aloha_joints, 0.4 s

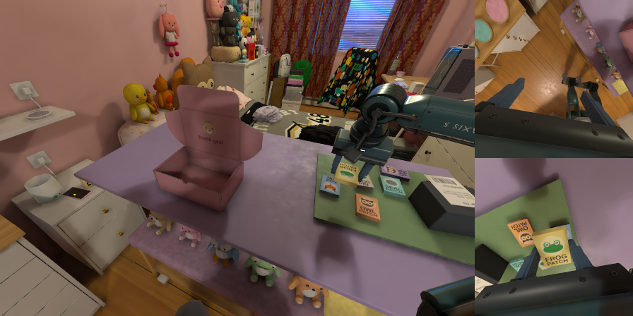R joints 119 75 -115 111 -93 87 -103, 428 -393 115, 15 -13 -98, 66 75 0, 54. L joints -13 125 29 91 124 -101 17, 391 407 312, 0 0 -100, 0 -100 0, 110. Torso joints 400. Base. Head -12 36. Camera 115 -18 444, 79 -17 -59, -21 -98 0
[-0.220, 2.173, 0.511, 1.590, 2.173, -1.764, 0.304, 1.00, 2.075, 1.303, -2.008, 1.946, -1.621, 1.524, -1.796, 0.49, 0.400, 0.000, 0.000, 0.000, -0.209, 0.629]

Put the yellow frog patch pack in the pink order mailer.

[-0.221, 2.174, 0.512, 1.587, 2.174, -1.766, 0.303, 1.00, 2.037, 1.016, -1.974, 2.042, -1.554, 1.477, -1.457, 0.40, 0.399, 0.000, 0.000, 0.000, -0.208, 0.629]
